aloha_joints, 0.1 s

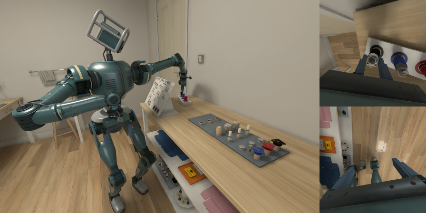R joints 70 48 -75 121 -101 97 -110, 379 -173 108, 0 0 -100, 0 -100 0, 110. L joints 128 63 96 67 -134 -47 -64, -21 794 98, -23 18 -96, 74 -60 -29, 32. Torso joints 360. Base. Camera 953 -422 484, -70 63 -34, 68 73 -5
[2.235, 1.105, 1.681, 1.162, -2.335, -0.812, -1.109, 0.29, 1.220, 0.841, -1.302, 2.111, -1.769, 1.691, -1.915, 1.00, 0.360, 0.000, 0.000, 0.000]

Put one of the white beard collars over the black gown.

[2.304, 1.210, 1.609, 1.004, -2.302, -0.992, -1.128, 0.22, 1.220, 0.841, -1.302, 2.111, -1.769, 1.692, -1.914, 1.00, 0.360, 0.000, 0.000, 0.000]
